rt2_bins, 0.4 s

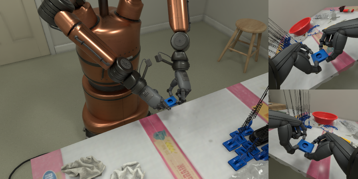R 647 0 97, 1 68 -74, 100 -1 0, 22, tips 12 15 105, 12 60 105, 5 38 53, -8 36 47. L 644 34 101, -1 -36 -93, -100 -3 2, 17, tips 14 -19 90, 14 -61 91, 5 -37 57, -8 -35 50. Camera 1110 -352 678, -67 32 -67, 43 90 0

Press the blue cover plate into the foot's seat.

0 128 128 128 128 128 128 234 128 128 128 128 128 128 128 128 128 128 128 128 128 128 128 127 123 125 211 128 128 128 128 128 128 128 128 128 128 128 128
